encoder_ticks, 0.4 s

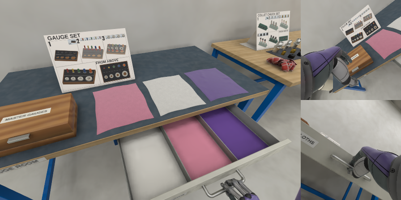R joints 8 60 -71 86 -104 -98 156, 235 -345 725, 88 0 -47, 47 0 88, 0, tips 14 42 123, 21 51 124, 4 51 122, -12 54 121. L joints 134 71 -80 128 78 -87 57, 458 239 1103, 0 1 -100, -100 0 0, 61, tips 15 -9 125, 21 -84 125, 4 -85 125, -12 -85 122. Torso joints 407. Base. Head -20 41. Camera 174 -29 1295, 71 -26 -66, -34 -94 0
2137,2736,1237,3027,869,932,3821,0,14,42,123,21,51,124,4,51,122,-12,54,121,3572,2852,1135,3502,2938,1063,2696,61,15,-9,125,21,-84,125,4,-85,125,-12,-85,122,407,0,0,2048,1819,2518

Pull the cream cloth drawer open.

2122,2738,1233,3032,863,914,3816,0,19,71,107,19,35,116,4,48,121,-12,52,120,3572,2854,1135,3504,2938,1063,2696,61,15,-9,125,21,-84,125,4,-85,125,-12,-85,122,407,0,0,2048,1820,2518
